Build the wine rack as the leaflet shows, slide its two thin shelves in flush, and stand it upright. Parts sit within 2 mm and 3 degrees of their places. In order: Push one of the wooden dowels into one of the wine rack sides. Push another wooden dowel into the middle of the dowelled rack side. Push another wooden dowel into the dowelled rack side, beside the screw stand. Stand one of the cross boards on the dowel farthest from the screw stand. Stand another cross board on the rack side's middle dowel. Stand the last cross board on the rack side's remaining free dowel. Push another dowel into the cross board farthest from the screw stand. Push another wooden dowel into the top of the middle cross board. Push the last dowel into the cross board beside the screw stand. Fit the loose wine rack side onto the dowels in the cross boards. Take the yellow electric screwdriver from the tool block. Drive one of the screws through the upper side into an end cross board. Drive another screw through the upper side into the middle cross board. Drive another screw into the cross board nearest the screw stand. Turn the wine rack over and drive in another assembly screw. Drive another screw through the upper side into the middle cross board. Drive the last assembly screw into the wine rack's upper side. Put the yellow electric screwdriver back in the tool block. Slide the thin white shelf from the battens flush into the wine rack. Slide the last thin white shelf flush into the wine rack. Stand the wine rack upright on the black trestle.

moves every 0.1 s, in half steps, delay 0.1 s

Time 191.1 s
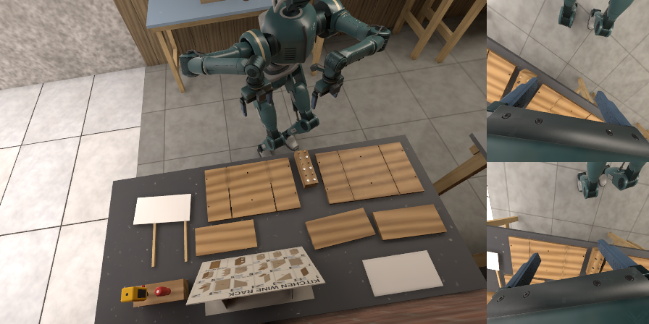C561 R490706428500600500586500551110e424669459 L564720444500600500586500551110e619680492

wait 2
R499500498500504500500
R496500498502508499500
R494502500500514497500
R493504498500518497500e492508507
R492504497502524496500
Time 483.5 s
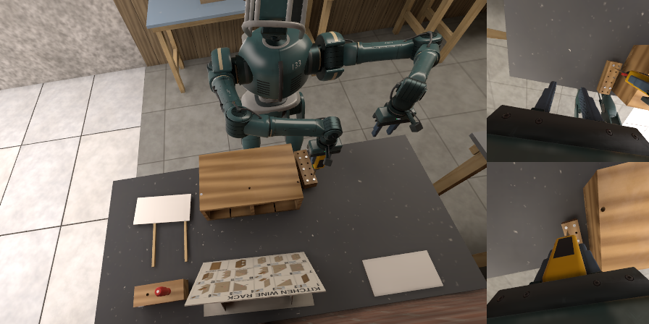C561 R550724373500600500401500485042e475661376 L603700385500600500401500489044e642658448

R503510495
R500508500
R498506501
R498508501
R500510500
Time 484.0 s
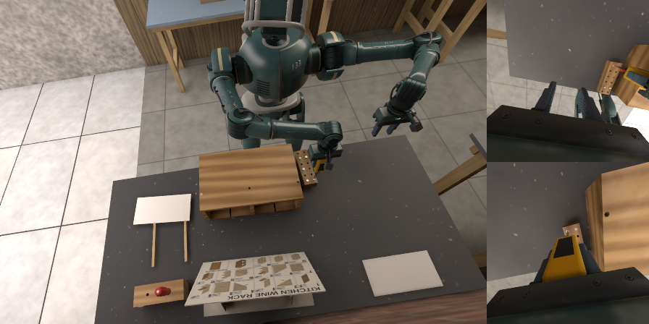C561 R551727371500600500401500485042e476662377 L603699385500600500401500489044e642658448

R500510500500500500500
R498512501
hold
hold
R500512500
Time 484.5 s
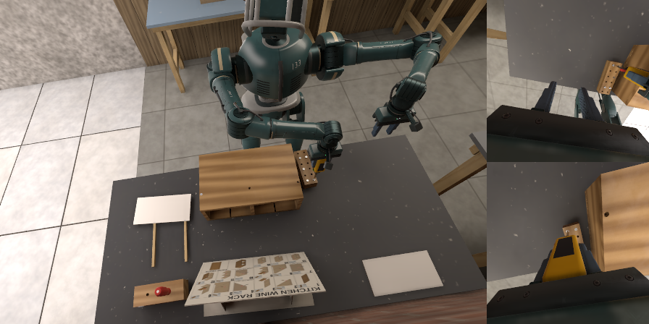C561 R551727371500600499401500486042e476662377 L603699385500600500401500489044e642658448

hold
hold
hold
hold
R502510499
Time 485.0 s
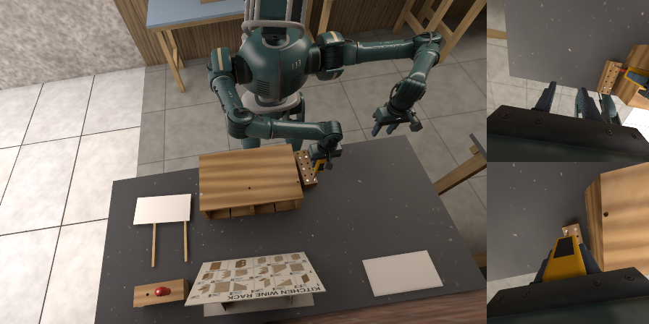C561 R551727371499600499401499486042e476662377 L603699385500600500401500489044e642658448

R503508497
hold
R503508500
R501508504
R500508506
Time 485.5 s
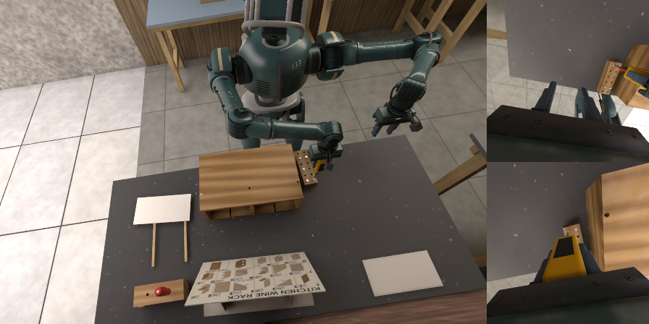C561 R551727370500600500401500486042e476663377 L603700385500600500401500489044e642658448

R497508505
R496508501
R496508498
R497508497
R499508496
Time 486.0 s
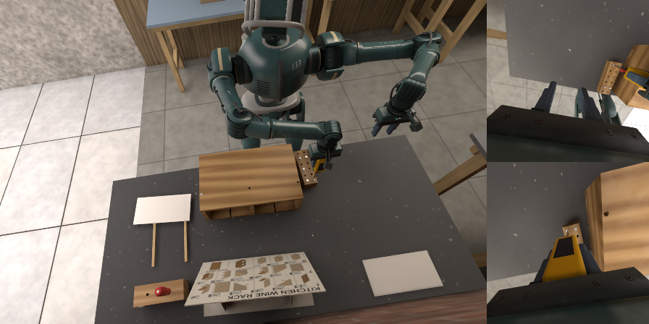C561 R551727371500600499401500485042e476662376 L603699385500600500401500489044e642658448

hold
R503508497
hold
R503508500
R500508503
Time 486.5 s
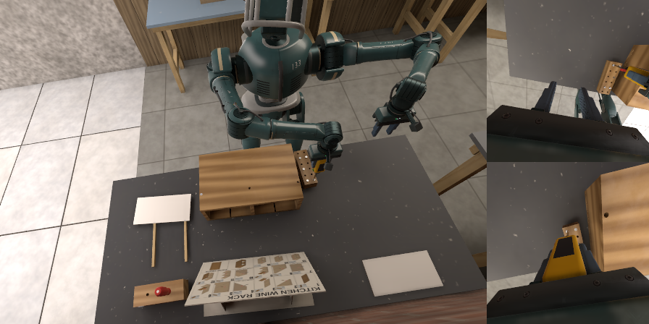C561 R551727370499600500401499485042e476663377 L603699385500600500401500489044e641658448

hold
hold
hold
hold
hold
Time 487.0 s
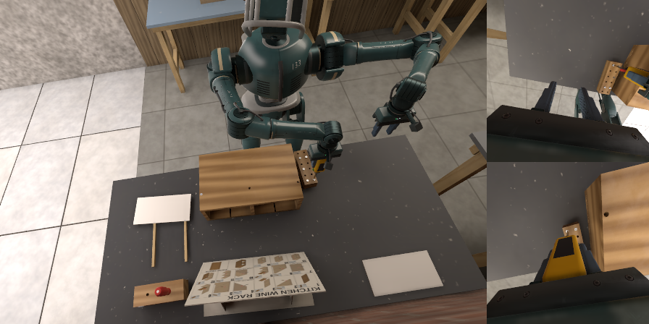C561 R551727371500600499401500485042e476662377 L603699385500600500401500489044e642658448

R500486500
R500464500
R500444500
R501440502
R500442503
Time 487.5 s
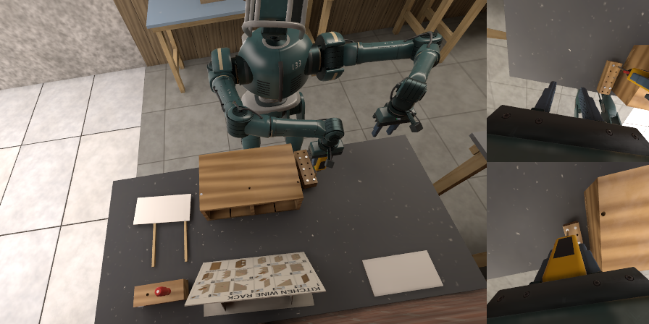C561 R551721371500600500401500485042e476659377 L603700385500600500401500489044e642658448

R501446502
R500466500
R500486500
hold
hold
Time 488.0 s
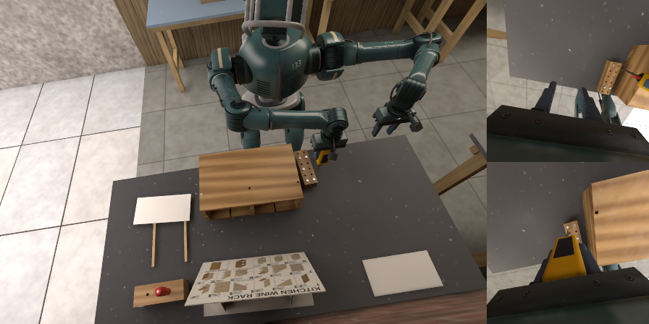C561 R551711371500600500401500485042e476655378 L603700385500600500401500489044e641658448

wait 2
R500520503
R498542507
R498556510
R498550510
R500532506
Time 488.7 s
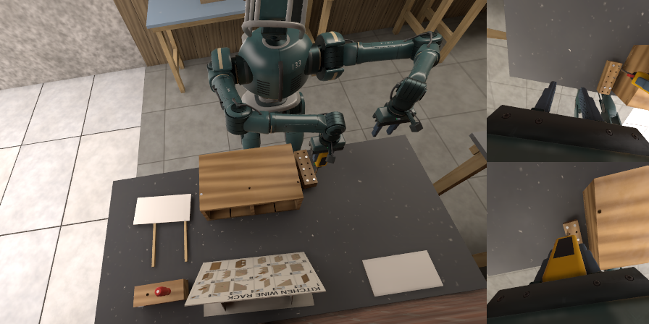C561 R551718372500600500401500486042e475658377 L603700385500600500401500489044e641658448

hold
hold
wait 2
R500504497
R500510494
R501514492
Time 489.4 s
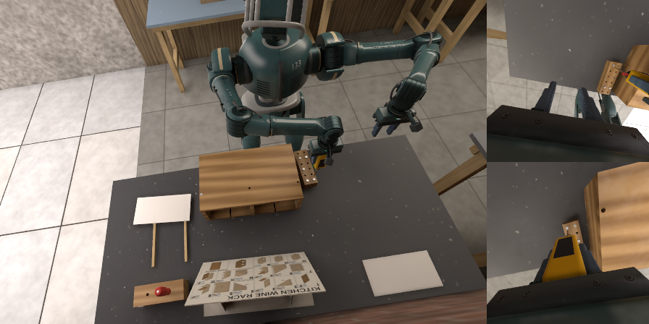C561 R551723373500600500401500485042e475660377 L603700385500600500401500489044e642658448

R502512490
R500510494
R502508499
R500508500
R500508500
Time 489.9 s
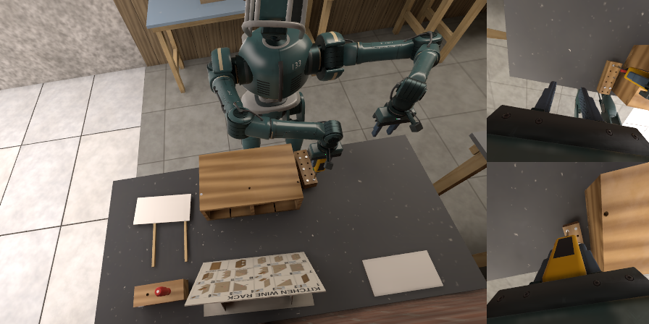C561 R551726371500600500401500485042e476662377 L603700385500600500401500489044e642658448

R498506501
R498510501
hold
hold
hold
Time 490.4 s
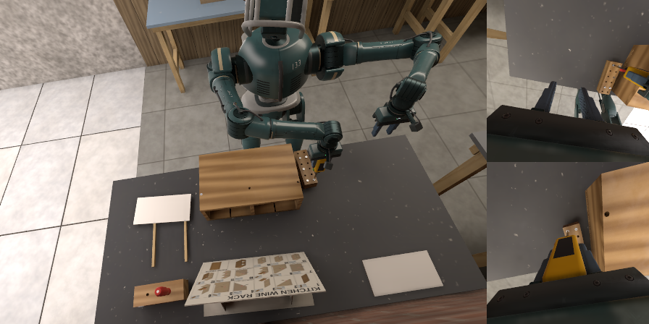C561 R551727371500600499401500485042e476662376 L603699385500600500401500489044e642658448

hold
hold
hold
hold
R502510499
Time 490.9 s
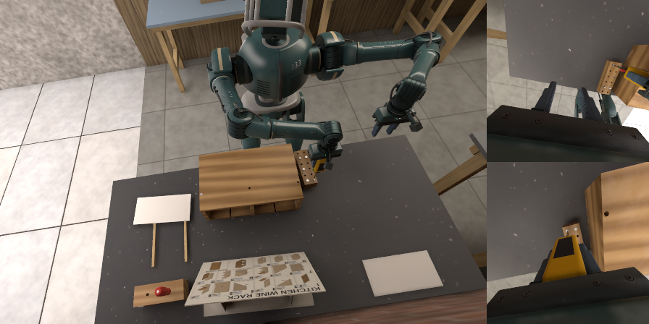C561 R551727371500600499401500486042e476663377 L603700385500600500401500489044e642658448

R502508499
R503508500
R504508502
R503508503
R500508506
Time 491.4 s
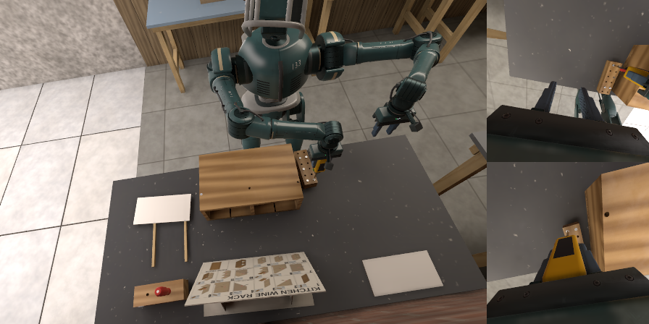C561 R551727371499600499401499486042e477663377 L603700385500600500401500489044e642658448

R497508505
R496506501
R496506498
R497502497
R497502497
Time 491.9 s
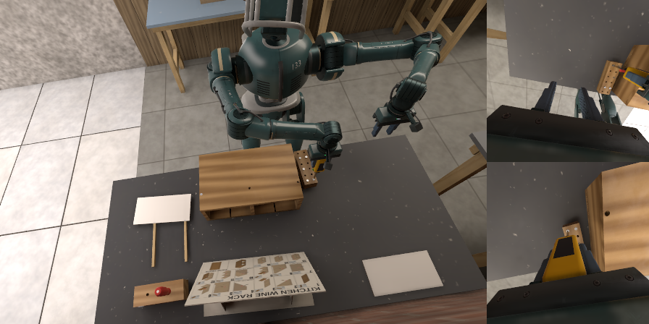C561 R551728371500600500401500485042e476663376 L603700385500600500401500489044e642658448

R499502496
R502502496
R504502499
R503502500
R498502501
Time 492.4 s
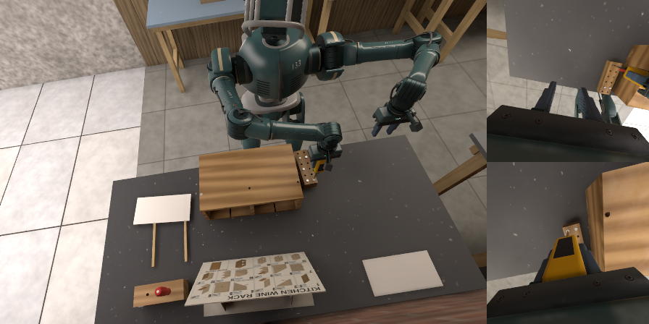C561 R551728371500600500401500485042e476663376 L603699385500600500401500489044e641658448

hold
hold
hold
hold
hold
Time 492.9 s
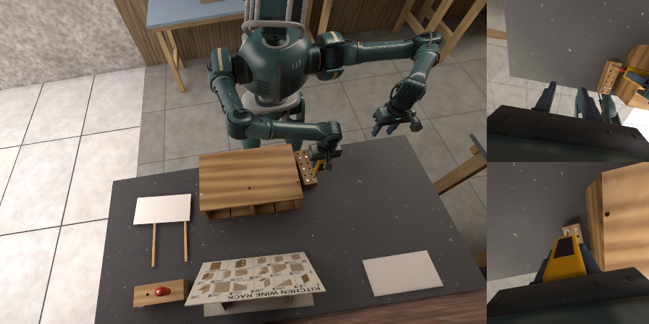C561 R551728371500600500401500485042e476663376 L603700385500600500401500489044e641658448

hold
hold
R500486500
R501470502
R501448502
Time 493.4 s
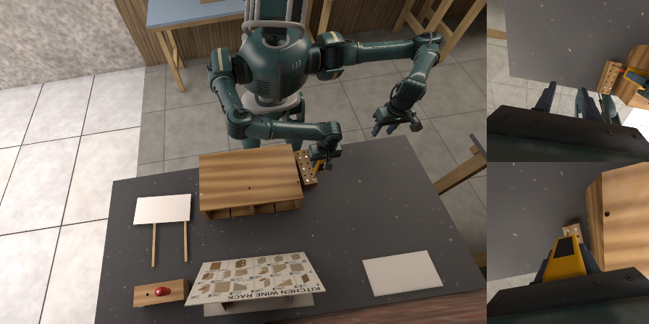C561 R551727371500600500401500485042e476663376 L603700385500600500401500489044e642658448

R500434500
R493424498
R483420496
R464414492
R447412488
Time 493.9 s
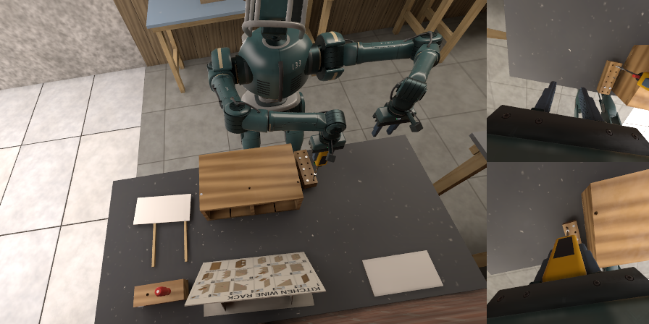C561 R549711371500600499401500486042e474654378 L603700385500600500401500489044e642658448

R437410486
R434416486
R427428484
R413446480
R402470477
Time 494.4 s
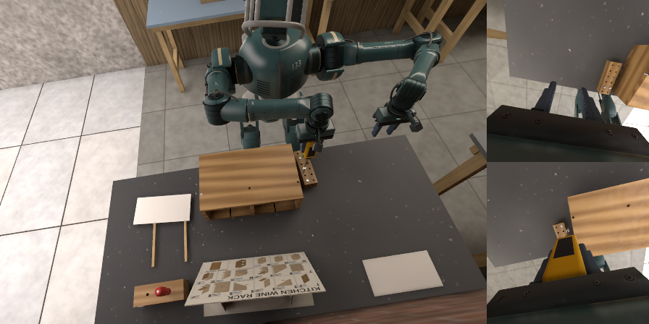C561 R533689367500600499401500485042e459645378 L603700385500600500401500489044e642658448

R397488476
R395496475501502502500
R395498475
R395498475e412506521
R394498476
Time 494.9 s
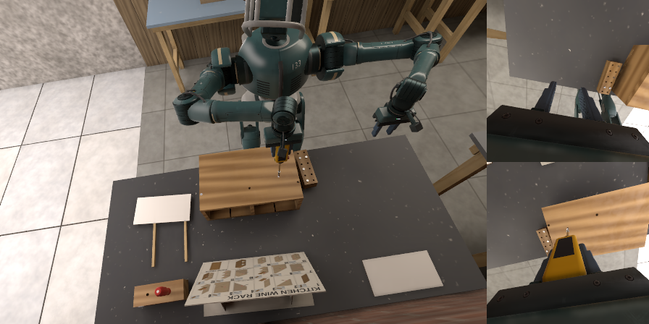C561 R507686360499600500401499486042e436646380 L603700385500600500401500489044e641658448

R395498475
R400502476
R422510481
R448516490
R476512494
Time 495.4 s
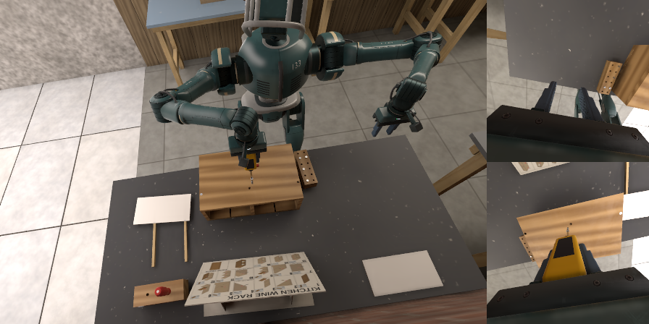C561 R483686354499600500401499486042e416650387 L603700385500600500401500489044e642658448

hold
hold
hold
hold
R505508496
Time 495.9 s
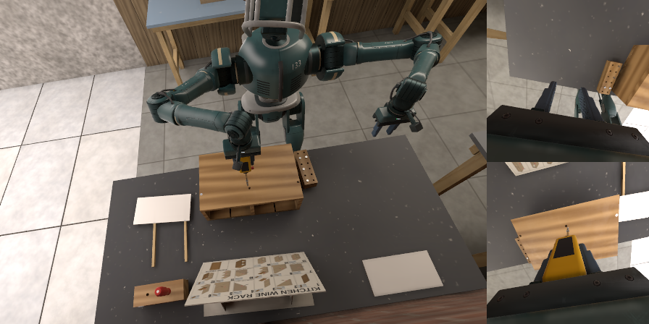C561 R478688353499600500401499486042e414651387 L603700385500600500401500489044e642658448

R509516492
R508516493
R505508496
R500506500
R500510500
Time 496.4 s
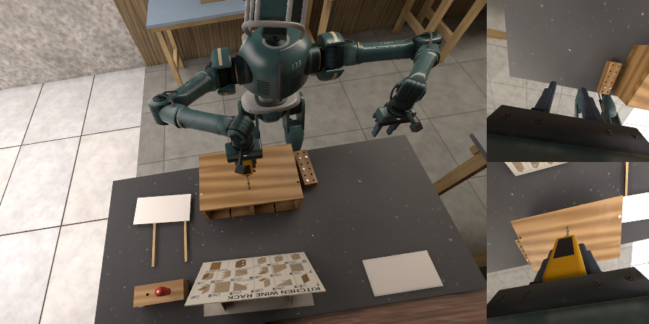C561 R480692352499600500401499486042e414652386 L603700385500600500401500489044e641658448

R500514500
R500516500
R500514503
R500514500
R500512500
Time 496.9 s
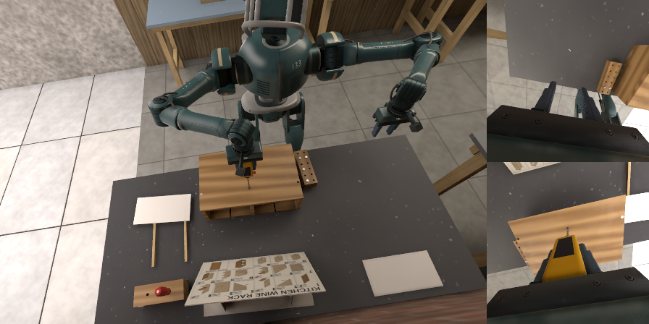C561 R480696352499600500401499486042e414654386 L603700385500600500401500489044e641658448

R500510500
R500510500
hold
hold
hold
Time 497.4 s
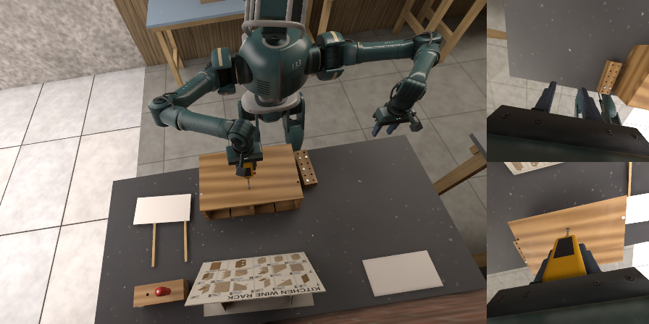C561 R480696352499600499401499486042e414654386 L603700385500600500401500489044e642658448

hold
R498514501
R500522500
R500526500
R499530498
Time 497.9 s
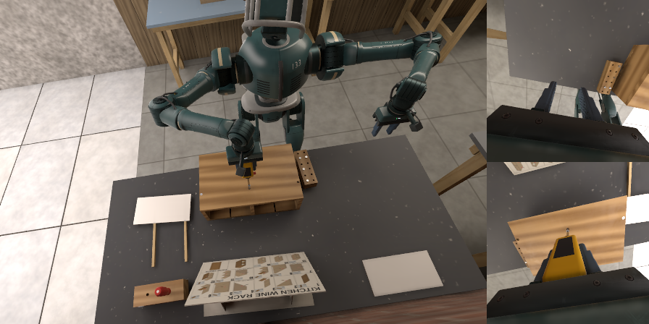C561 R480697352499600498401499486042e413654386 L603699385500600500401500489044e642658448

R499532498
R499534498
hold
R499534498
hold
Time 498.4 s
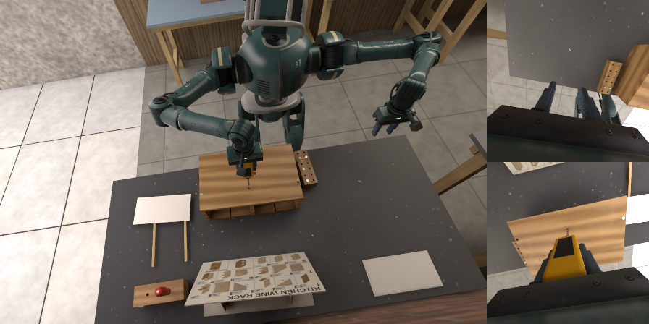C561 R480697352499600498401499486042e414655386 L603699385500600500401500489044e642658448

R499534498
hold
R499532498
R499532498
R499532498
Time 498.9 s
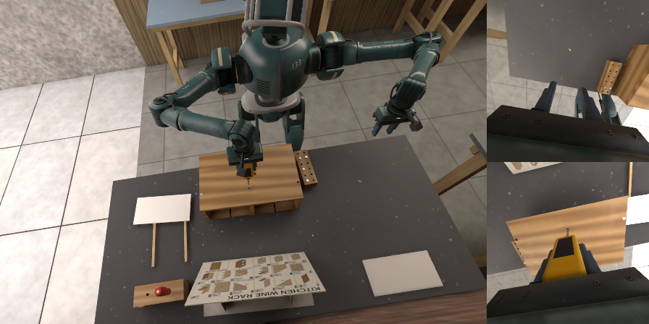C561 R480698352499600498401499485042e414655386 L603699385500600500401500489044e642658448

R499532498
R499534498
hold
hold
R497532497
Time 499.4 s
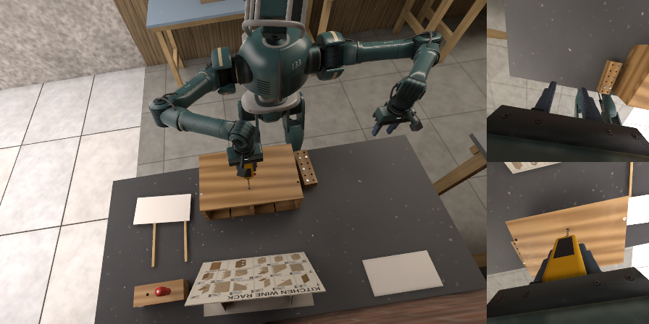C561 R480699352499600498401499485042e413656386 L603699385500600500401500489044e642658448

R497534497
hold
R499532498
R499532498
R499534498
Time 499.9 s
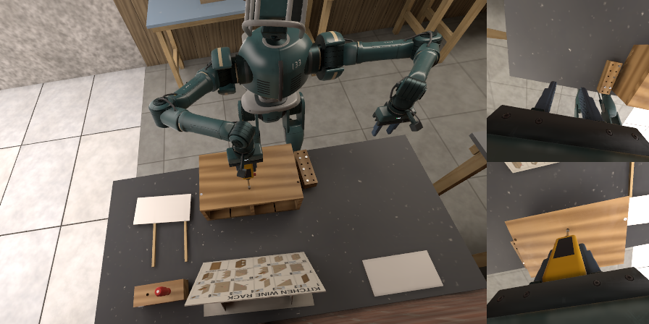C561 R480700352499600498401499484042e413656386 L603699385500600500401500489044e642658448

hold
R499534498
hold
R497534497
hold
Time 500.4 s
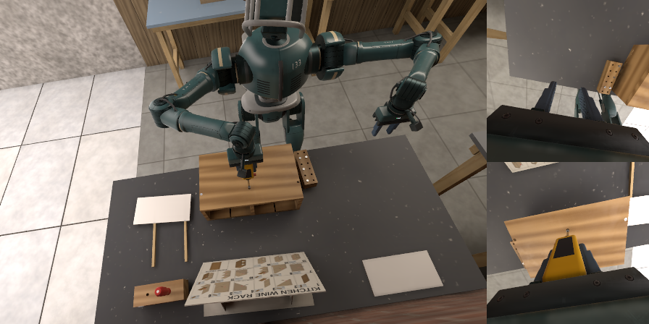C561 R480700352499600498401499484042e413656386 L603699385500600500401500489044e642658448

R497534497
hold
R499534498
hold
R499534498
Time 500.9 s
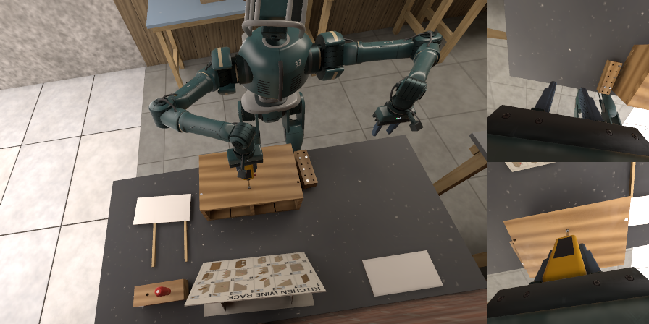C561 R480701352499600498401499484042e413657386 L603699385500600500401500489044e642658448

hold
R499534498
R497534497
hold
R497534497
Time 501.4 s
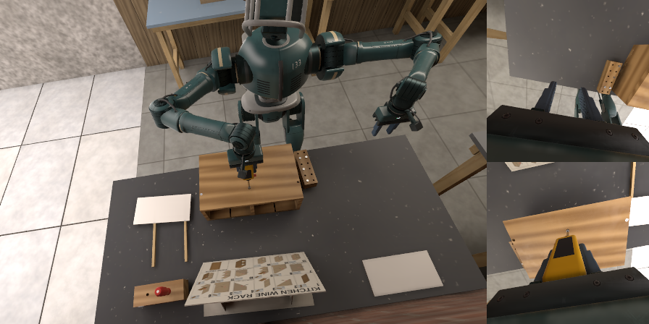C561 R480702352499600498401499483042e413657386 L603699385500600500401500489044e642658448

R499534498
R499534498
R499534498
R497534497
R497534497
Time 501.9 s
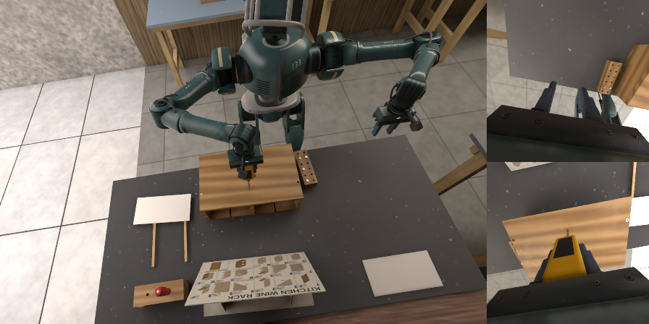C561 R480702352499600498401499483042e413657386 L603699385500600500401500489044e642658448

R497534497
R499534498
R499534498
hold
R497534497
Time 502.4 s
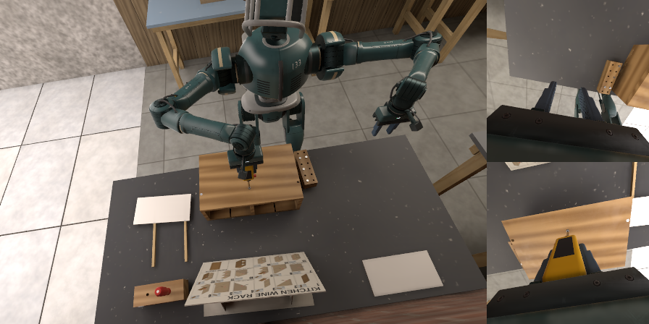C561 R480703352499600498402499483042e413657386 L603699385500600500401500489044e642658448

R497534497
hold
R499534498
R499534498
hold
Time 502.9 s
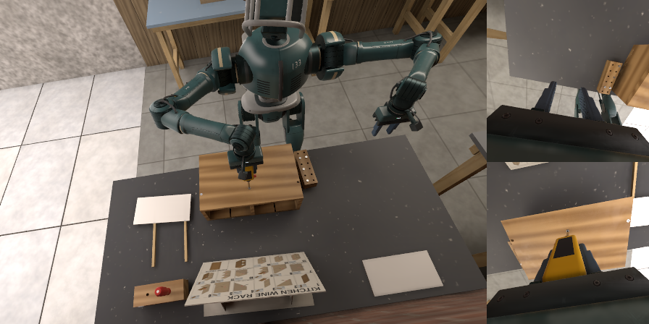C561 R480703352499600498402499482042e413658386 L603699385500600500401500489044e642658448

R497534497
R497534497
hold
hold
hold
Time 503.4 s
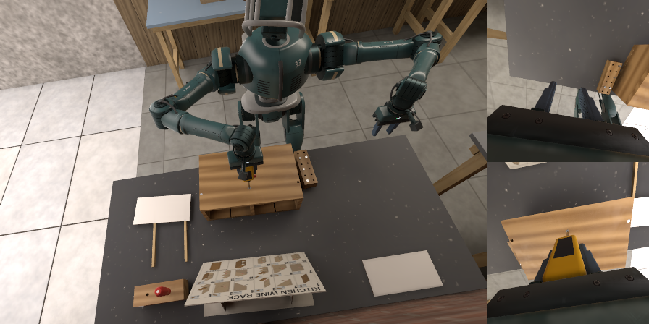C561 R480704352499600498402499482042e413658386 L603699385500600500401500489044e642658448

hold
R499528498502506499500
R499526498502500499500
R497518497502500499500
R499510498503500500500
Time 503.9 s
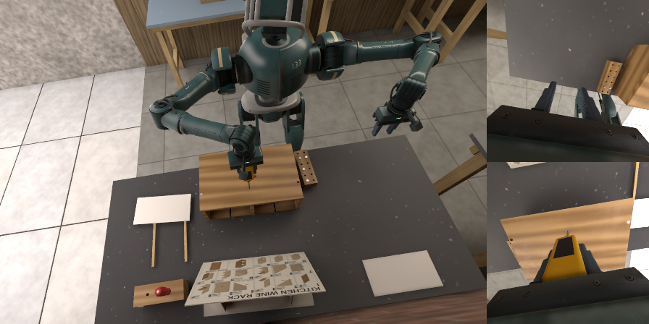C561 R480704352499600498402499480042e413658386 L603699385500600500401500489044e641658448

R499500498502498499500
R500490500
R500472500500498500500
R503456503
R513458512
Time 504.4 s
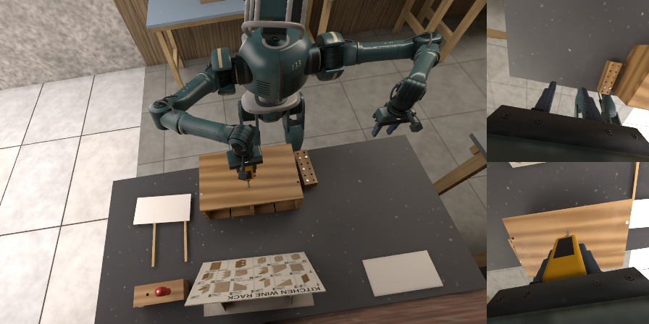C561 R480701352499600499402499479042e413657386 L603699384500600500401500489044e641658448

R531468523500502500500
R555476542
R577482557500504500500
R588488567
R589488568500504500500
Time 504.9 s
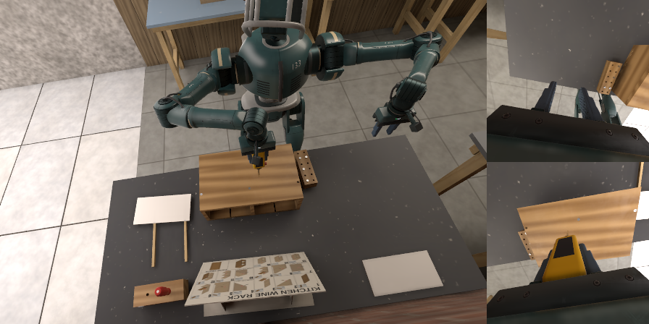C561 R492694361499600499402499481042e419652383 L603699385500600500401500489044e641658448

R589488568502504499500e566470484
R589488568502504499500
R588488567
R588490567500502500500
R586504565500504500500
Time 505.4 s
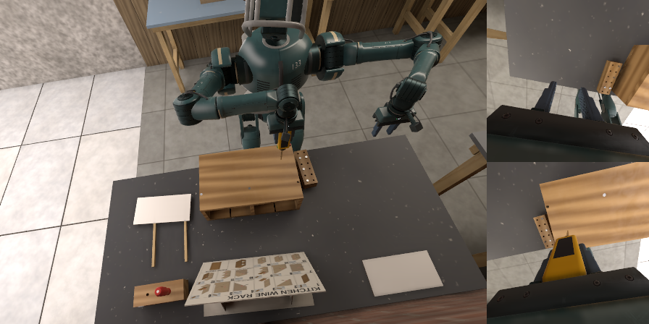C561 R513691378499600500401499484042e438645379 L603699385500600500401500489044e641658448

R584520565
R578542559500502497500
R569562551
R558578545
R554586540500500500500
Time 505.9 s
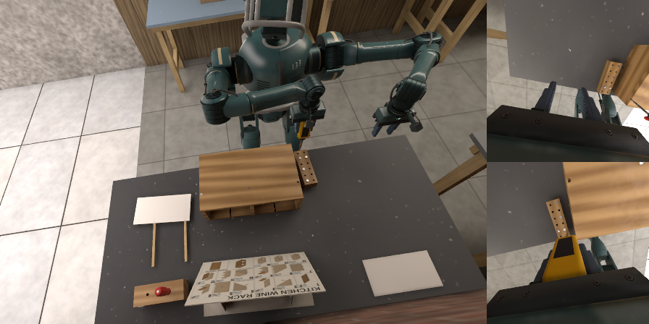C561 R535701395500600499401500486042e460644378 L603699385500600500401500489044e641658448

R546588534
R538584528
R523566517
R510546505
R502522499
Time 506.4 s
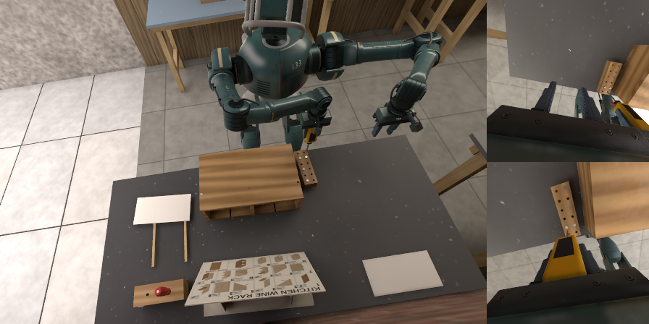C561 R545720402500600500401500486042e474653378 L603700385500600500401500489044e641658448

hold
hold
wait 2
R500506494
R502514487
R501514489
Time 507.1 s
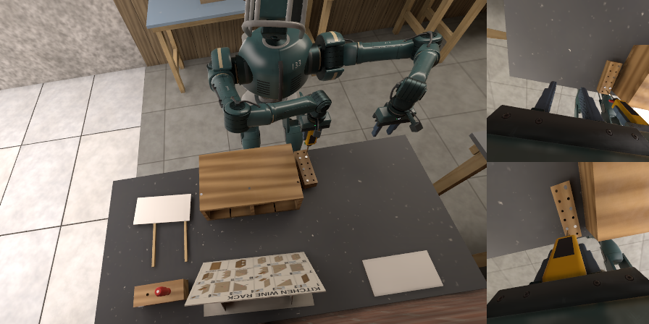C561 R545724401500600500401500486042e474655377 L603700385500600500401500489044e642658448

R500510494
R500506500
R501506502
R500506500
R500508500
